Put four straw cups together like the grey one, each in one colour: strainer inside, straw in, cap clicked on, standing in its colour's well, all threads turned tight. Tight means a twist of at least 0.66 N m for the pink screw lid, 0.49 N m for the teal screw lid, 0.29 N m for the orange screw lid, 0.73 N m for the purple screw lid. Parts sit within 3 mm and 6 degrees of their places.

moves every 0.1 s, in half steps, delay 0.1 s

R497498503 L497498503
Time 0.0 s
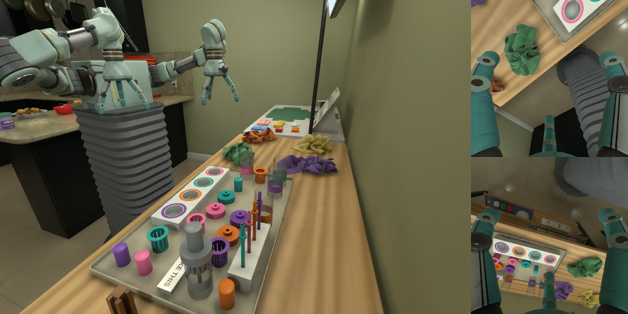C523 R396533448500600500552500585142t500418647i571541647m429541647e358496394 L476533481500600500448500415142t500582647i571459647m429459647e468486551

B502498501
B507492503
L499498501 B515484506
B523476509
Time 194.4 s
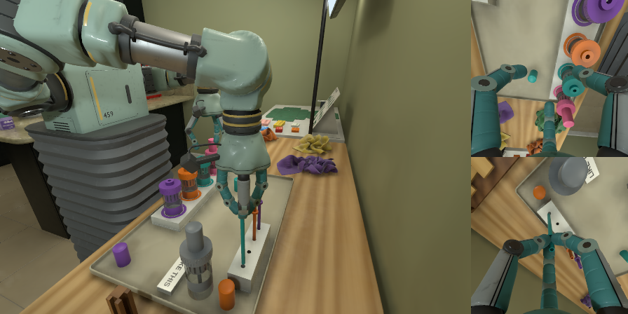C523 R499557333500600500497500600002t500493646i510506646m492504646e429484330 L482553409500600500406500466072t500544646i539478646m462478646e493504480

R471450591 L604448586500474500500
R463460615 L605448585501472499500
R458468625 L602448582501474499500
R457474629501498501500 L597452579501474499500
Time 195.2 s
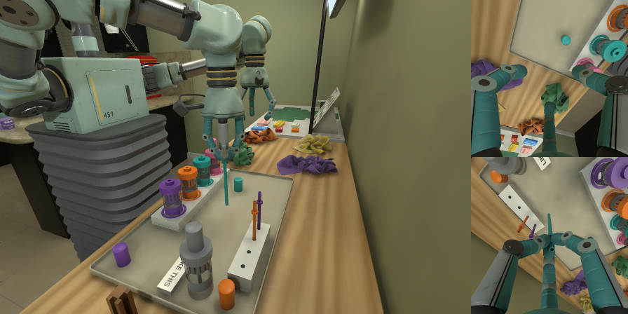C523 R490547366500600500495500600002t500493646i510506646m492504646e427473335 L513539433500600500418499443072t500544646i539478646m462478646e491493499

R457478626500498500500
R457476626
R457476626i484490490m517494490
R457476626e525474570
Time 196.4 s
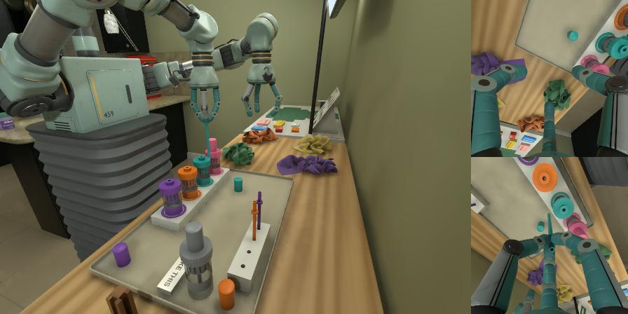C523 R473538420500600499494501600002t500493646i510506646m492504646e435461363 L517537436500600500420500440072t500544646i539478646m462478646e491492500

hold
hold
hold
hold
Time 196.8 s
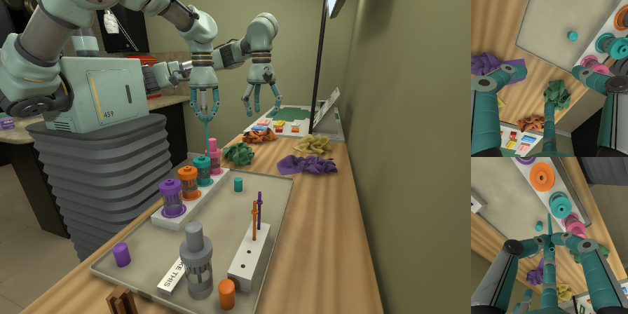C523 R473538420500600500494500600002t500493646i510506646m492504646e435462363 L517537436500600500420500440072t500544646i539478646m462478646e491492500

hold
R499496496 L496498496
R497498494
hold
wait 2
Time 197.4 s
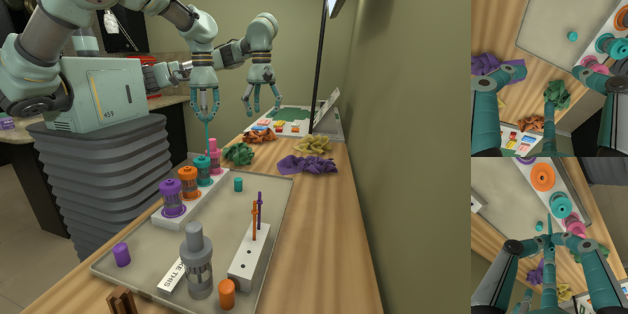C523 R473538420500600500494500600002t500493646i510506646m492504646e435462362 L517537436500600500420500440072t500544646i539478646m462478646e491492500

Ri483490489m517495490
hold
R491498503
R484498509
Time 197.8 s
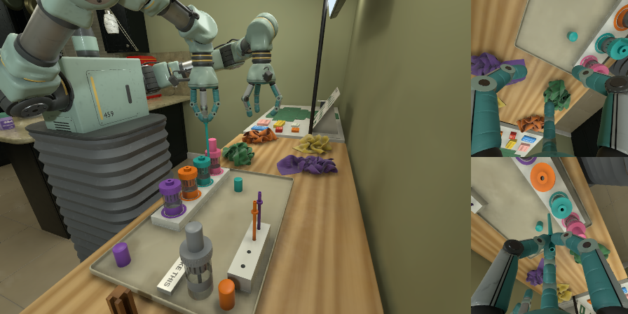C523 R473538420500600500494500600002t500493646i510506646m492505646e435462362 L517537436500600500420500440072t500544646i539478646m462478646e491492500

R474500519
R464502529
R461504529
R465502525
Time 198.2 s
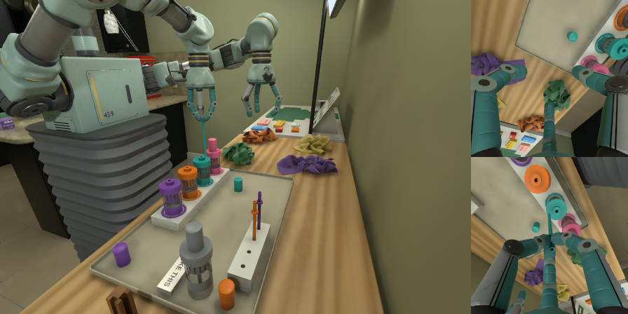C523 R469538423500600500494500600002t500493646i510506646m492505646e435461363 L517537436500600500420500440072t500544646i539478646m462478646e491492500

R475504518500492500500
R486508508500480500500
R491512503500466500500
R496514498500460500500
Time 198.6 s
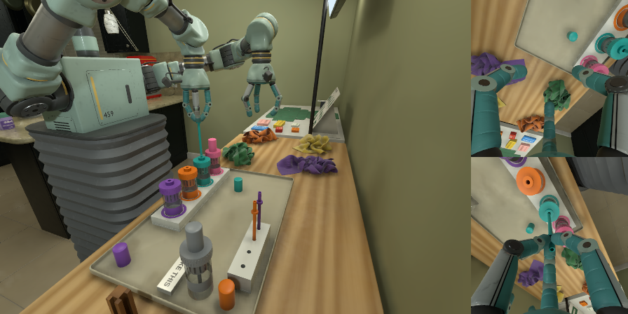C523 R466540426500600500488500599002t500493646i510506646m492505646e436461365 L517537436500600500420500440072t500544646i539478646m462478646e491492500

R496510498500464500500
hold
hold
Rt501510495
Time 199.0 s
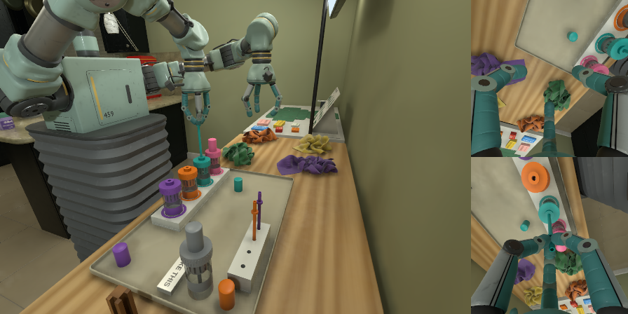C523 R466542426500600500470500595002t500493646i510506646m492505646e437463365 L517537436500600500420500440072t500544646i539478646m462478646e491492500

hold
hold
R500512494503500503500
R503528492507500504500
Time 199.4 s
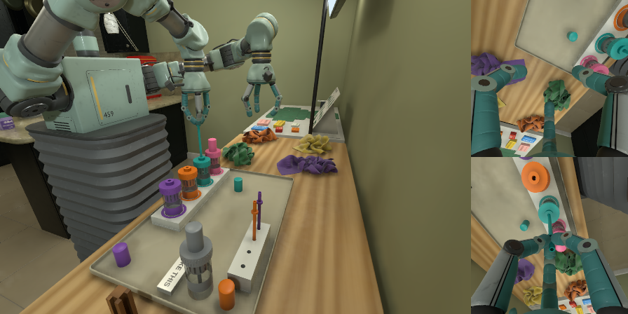C523 R466542426500600500470500595002t500493646i510506646m492505646e437463365 L517537436500600500420500440072t500544646i539478646m462478646e491492500

R505552490
R502570493
R497586497
R496592498
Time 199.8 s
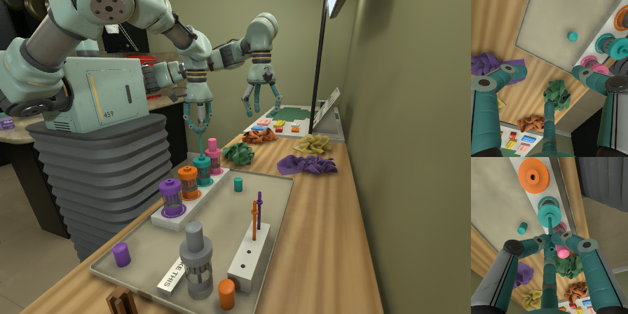C523 R467550425498600503470497595002t500493646i510506646m492505646e439468363 L517537435500600500420500440072t500544646i539478646m462478646e491492500

R496586501
R496576498
R496558498
R496542498 L496496498
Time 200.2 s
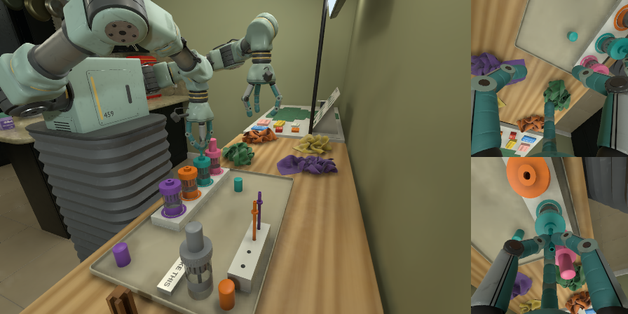C523 R466565425497600503470497595002t500493646i510506646m492505646e444476363 L517537436500600500420500440072t500544646i539478646m462478646e491492500

R496522498
R496510498
hold
hold
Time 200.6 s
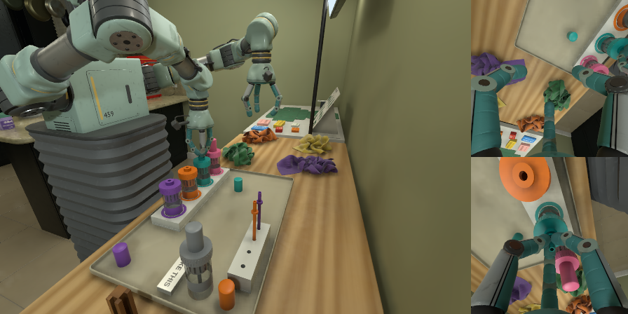C523 R466569425498600503470497595002t500493646i510506646m492505646e446480364 L517537436500600500420500440072t500544646i539478646m462478646e491492500

hold
R499496499t501507496i486493492m513496493 Lt500496500i496502500m503502500
R499494499t500503499i495497498m505499498 Lt500489500i490505500m510506500
Rt500499500i501500500m499500500 Lt500489500i490506500
R497492500t500498500i502501500m498501500 L496500498t500499500i499500500m501501500
R497474500t500497499i503501499m498501499 L490514495500498500500t500496500i494503499m506503499e504520496
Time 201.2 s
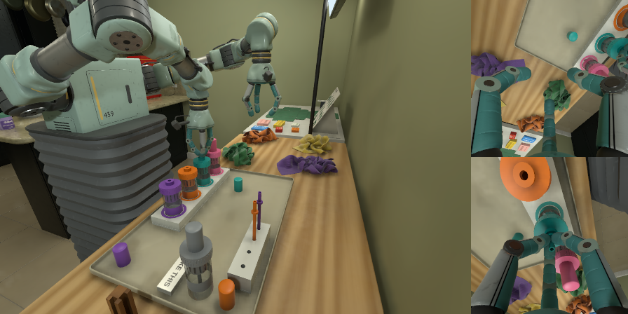C523 R466569425498600503470497595005t500492647i511506647m491505647e446480364 L517537436500600500420500440053t500534646i530483646m470482646e491492500

R497454497t500496499i503502499m497502499 L483534491500496500500t500498500i497501500m503502500e509536495
R503438489500502500500t500490500i507504500m493504500 L472562482500492500500t500496500i496502500e512554492
R509436475500504500500i505503501 L465582478501488499500i498501500m502501500e513568488
R527448447500508500500i503502501 L458600473501486499500t500493498i492505497m508505497
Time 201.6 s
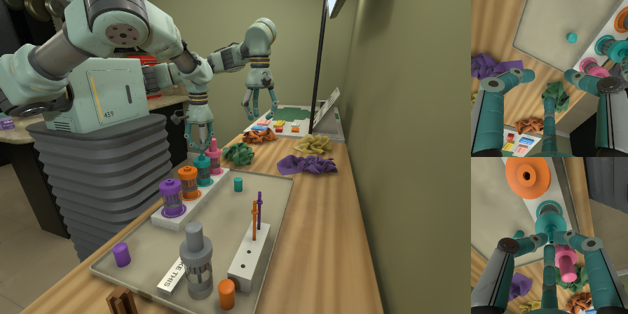C523 R467563425498600503470497595013t500487646i515508646m488507646e444476363 L515541435500600500421500438048t500532646i528484646m472484646e492496500

R542462416497512500500 L456608471500484500500t500499500i498501500m502501500
R555478390497516500500t500499500 L454612469500484500500t500495499i493504498m507504498
R563488377497518500500 L454612469500484500500t500502502i503498502m497498502
R564496373499518499500 L456612471499484499500t500502501
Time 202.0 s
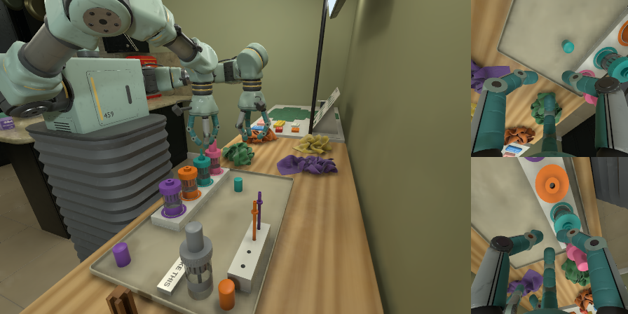C523 R474556411498600502477498597023t500481646i518510647m483510646e438473353 L508561430500600500428500431037t500528645i522487645m478487645e494512498

R567500373499518499500 L456610471499484499500
R566500374499518499500 L458602473499486499500
R566500374499518499500 L462590478500488500500
R566500374499518499500 L471570484500490500500i501500500e492564483
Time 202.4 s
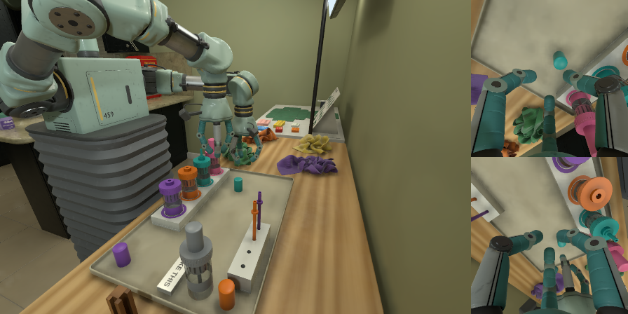C523 R484556393498600502485498599023t500480646i518510647m483510646e436476346 L502578425500600500433500426044t500530646i526485647m474485647e494522495

R566500372497518497500 L478550488500492500500e493546487
R567502373497518497500 L486528491e495532491
R566504374496516498500 Le497514494
R561512384496516498500
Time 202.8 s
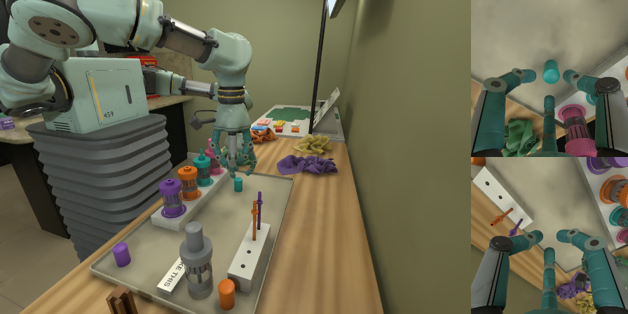C523 R497557369499600501497499600023t500480646i518510647m483510646e435481340 L498588423500600500437500422045t500531646i526485647m474485647e493531493

R554520397497514497500
R539530425499512499500
R524532450499510499500
R509524478
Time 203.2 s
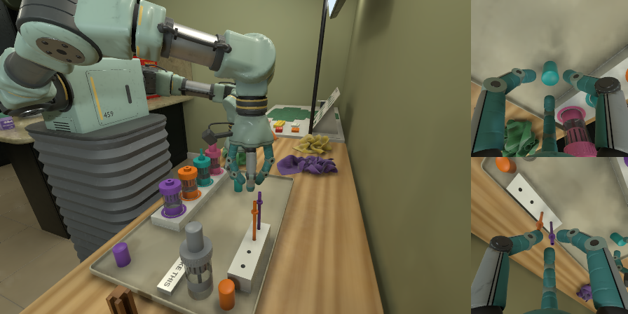C523 R506561353499600501505500600023t500480646i518510647m483510646e438487340 L498588423500600500437500422045t500531646i527485647m474485647e492531493

hold
R497502500
hold
hold
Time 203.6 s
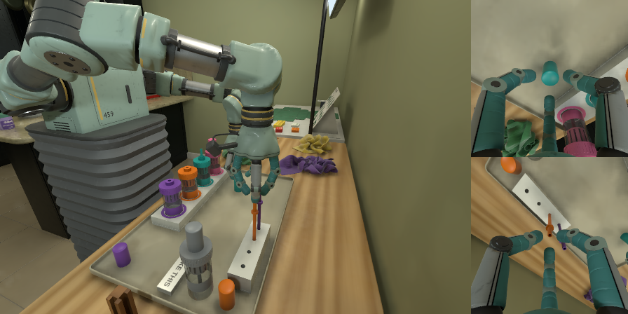C523 R507563351500600500507500600023t500480646i518510647m483510646e438489340 L498588423500600500437500422045t500531646i527485647m474485647e493531493

L499498501
hold
hold
R497498503 L497498503
hold
L499498501
L499498501
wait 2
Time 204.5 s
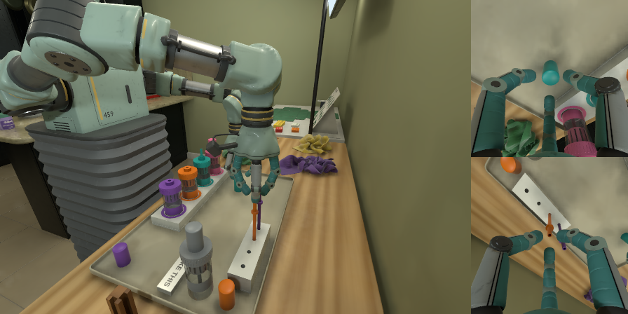C523 R507563351500600500507500600023t500480646i518510647m483510646e438489340 L498588423500600500437500422045t500531646i527485647m474485647e492531493

R497506503
R497516503
R497530503
R496538501
R496536501
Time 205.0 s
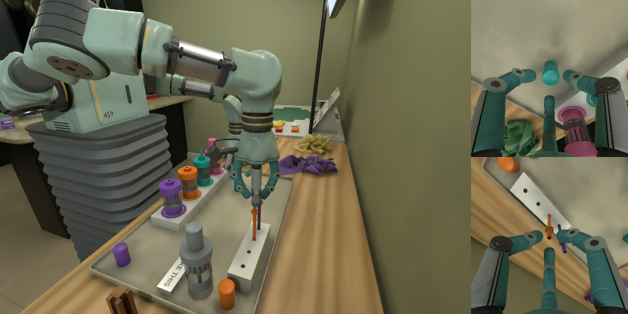C523 R507567351500600500507500600023t500480646i518510647m483510646e439490340 L498588423500600500437500422045t500531646i527485647m474485647e492531493

R497526500
R497514500
hold
R496500501
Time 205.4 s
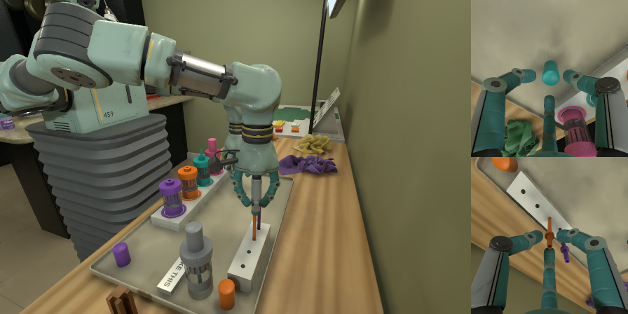C523 R507571351500600500507500600023t500480646i518510647m483510646e439493340 L498588423500600500437500422045t500531646i527485647m474485647e493531493

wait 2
Rt500504500i496497500m504498500
R496500501
Rt500504500i495497500m504498500
Rt500504500i495497500m504498500
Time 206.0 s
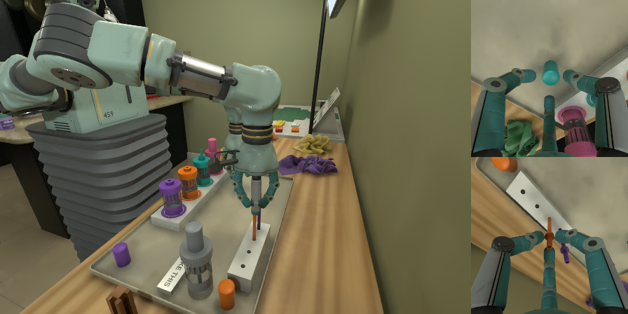C523 R507571351500600500507500600018t500483646i515508647m485508647e439494340 L498588423500600500437500422045t500531646i527485647m474485647e492531493

Rt500504500i495498500m504498500
Rt500504501i495497500m504497500
Rt500504501i495497500m504497500
Rt500505500i495497500m505497500
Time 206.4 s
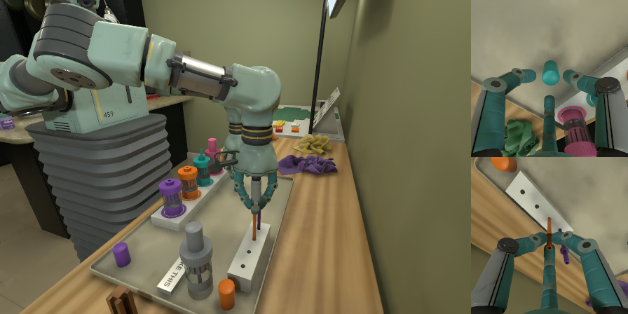C523 R507572351500600500507500600008t500488646i510506647m490506647e439494339 L498588423500600500437500422045t500531646i527485647m474485647e493531493

Rt500503498i496498498m503498498
R497494500t500507496i490495494m509495494
R497476500t500512493i485491489m515492490
R497450500t500513493i483490488m517491489
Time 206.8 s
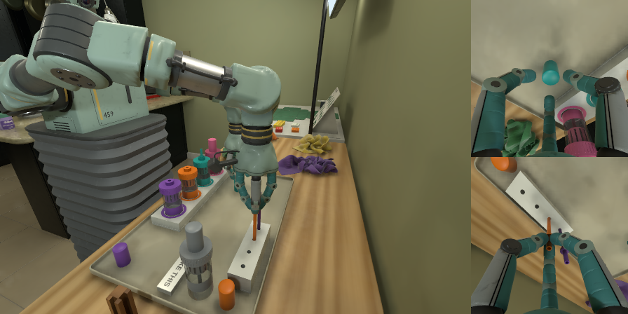C523 R507572351500600500507500600003t500490647i508504647m491505647e439493340 L498588423500600500437500422045t500531646i527485647m474485647e492531493

R496422501i484491489
R494406506500498500500
R484410518500494500500
R469420535500488500500
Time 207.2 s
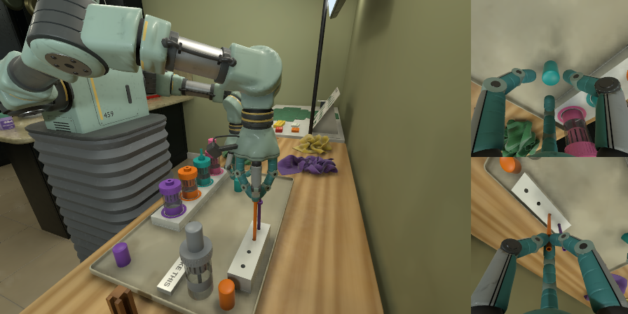C523 R507560351500600500506500600002t500490646i507504647m492504646e437486340 L498588423500600500437500422045t500531646i527485647m474485647e492531493

R447436561500480500500
R428446584500476500500
R415456602500472500500
R409462608500472500500e472448502
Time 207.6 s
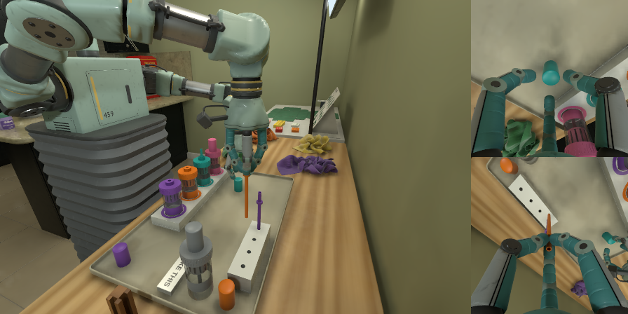C523 R499550361500600500496500600002t500490646i507504647m492504646e432476339 L498588423500600500437500422045t500531646i527485647m474485647e493531493

R408464609500472500500e476452509
R408466609501472501500e483454517
R409466611501472501500
R409466611501472501500
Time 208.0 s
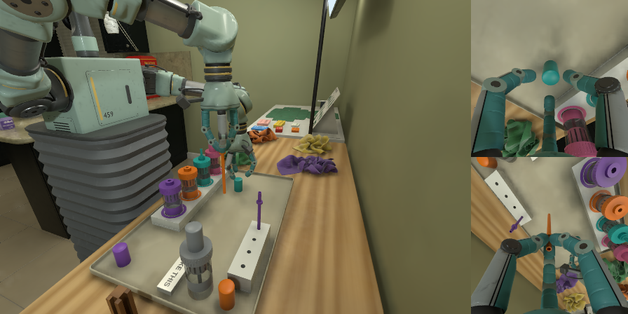C523 R484544379500600499480501598002t500490646i507504647m492504646e427467340 L498588423500600500437500422045t500531646i527485647m474485647e493531493

R414468604501472501500
R420472595501474501500
R436478575500480500500
R452484557500486500500
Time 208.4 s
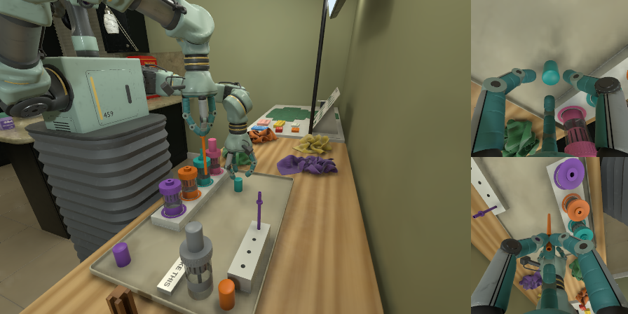C523 R472540394500600500466500594002t500490646i507504647m492504646e426463344 L498588423500600500437500422045t500531646i527485647m474485647e492531493

R472488532500492500500
hold
R493496504501498501500
hold
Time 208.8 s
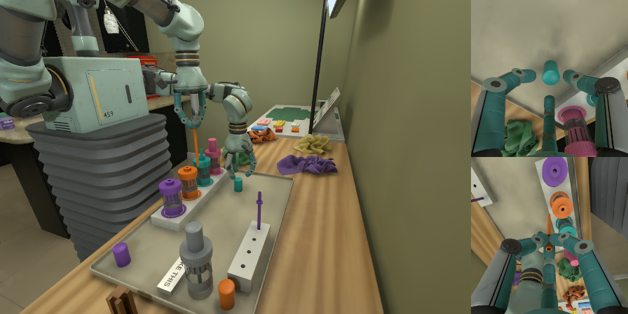C523 R467538402500600499460501592002t500490646i507504647m492504646e426460347 L498588423500600500437500422045t500531646i527485647m474485647e492531493

hold
hold
R487500504
R476502506
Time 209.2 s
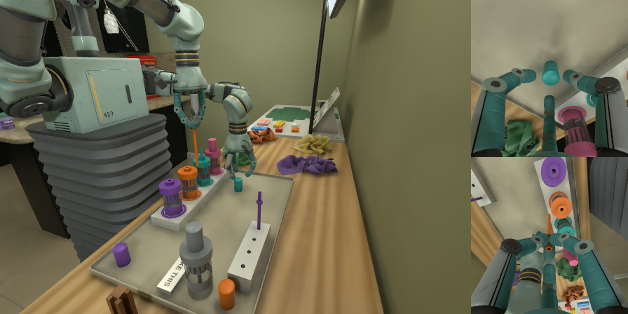C523 R466538402500600500460500592002t500490646i507504647m492504646e426460347 L498588423500600500437500422045t500531646i527485647m474485647e492531493

R461504512
R456504514
R456502514
R464502512500498500500
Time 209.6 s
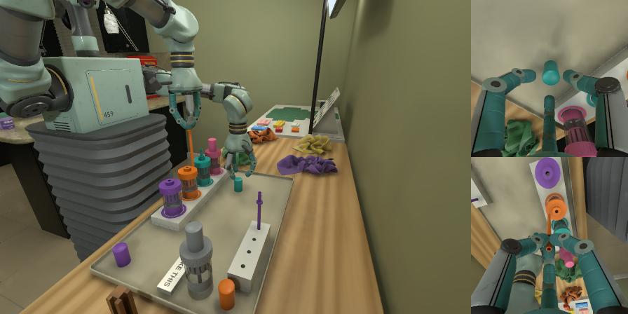C523 R461539404500600500460500592002t500490646i507504647m492504646e425460346 L498588423500600500437500422045t500531646i527485647m474485647e492531493

R479506506500486500500
R489512503500474500500
R494514500500462500500
R497514500500460500500
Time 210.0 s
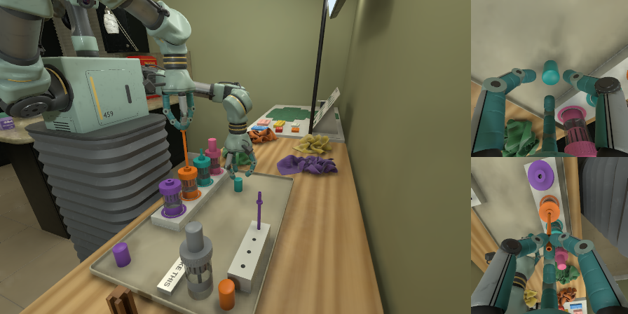C523 R458540405500600500452500588002t500490646i507504647m492504646e426460346 L498588423500600500437500422045t500531646i527485647m474485647e492531493

R497508500500470500500
hold
hold
hold
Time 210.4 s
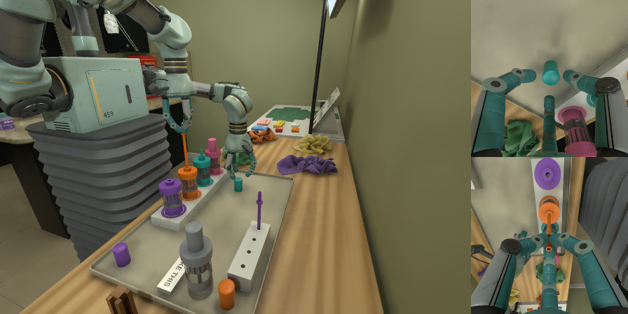C523 R458542405500600500439500579002t500490646i507504647m492504646e427461346 L498588423500600500437500422045t500531646i527485647m474485647e492531493

hold
R497512500
R497530500
R497556500
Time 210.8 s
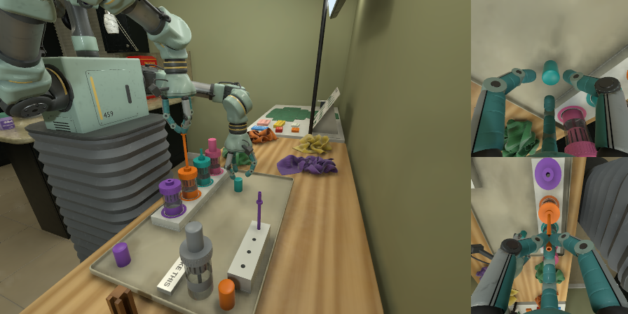C523 R458543405500600500439500579002t500490646i507504647m492504646e427461346 L498588423500600500437500422045t500531646i527485647m474485647e492531493

R497576500
R497588500
R497592500
R497582500
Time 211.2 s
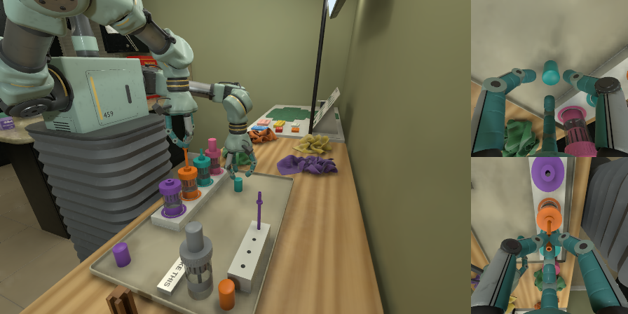C523 R458555405500600500439500579002t500490646i507504647m492504646e431467346 L498588423500600500437500422045t500531646i527485647m474485647e492531493

R497570500i485490489m516491489
R497554500
R494538500e514524503
R496522501e508512503
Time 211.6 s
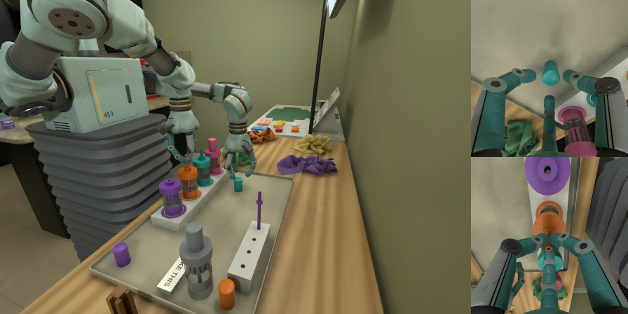C523 R458567405500600500439500579002t500490646i507504646m492504646e436475346 L498588423500600500437500422045t500531646i527485647m474485647e492531493

hold
hold
hold
hold
